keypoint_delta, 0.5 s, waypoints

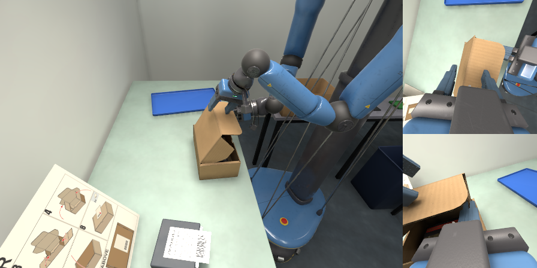R 85 485 691, -97 24 1, 2 5 100, 3. L 73 400 609, -35 87 34, 94 30 19, 57. Base. Camera 635, 1 65 76, 100 -2 0

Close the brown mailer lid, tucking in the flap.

R500498498499501504499500495 L498494501507501503498500501 B500500500
